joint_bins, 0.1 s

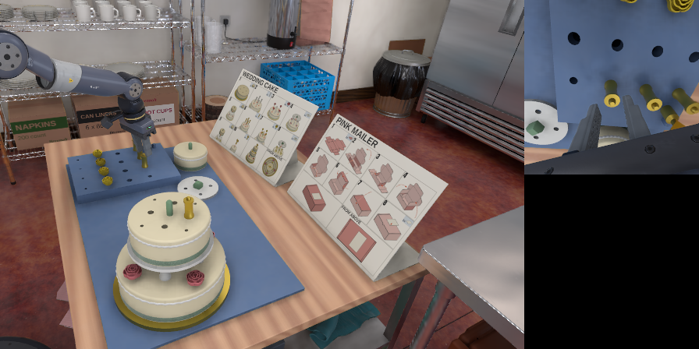R joints -25 54 56 1 59 -1, 636 281 875, 16 8 -98, -44 90 0, 31. Torso joints 450. Base. Camera 410 -829 1502, 44 72 -53, 88 -47 9

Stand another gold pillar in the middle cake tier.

128 132 129 128 123 128 71 128 128 128 128
